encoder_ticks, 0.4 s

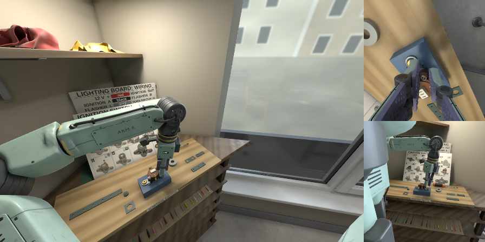R joints -39 114 69 122 -117 -103 27, 557 -137 105, 7 16 -98, -91 40 0, 13. Torso joints 586. Base. Camera 236 -44 484, 77 -43 -47, -48 -87 0
1599,3345,2828,3432,717,875,2350,13,586,0,0,2048

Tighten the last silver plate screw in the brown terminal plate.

1599,3343,2832,3434,721,878,2343,13,586,0,0,2048
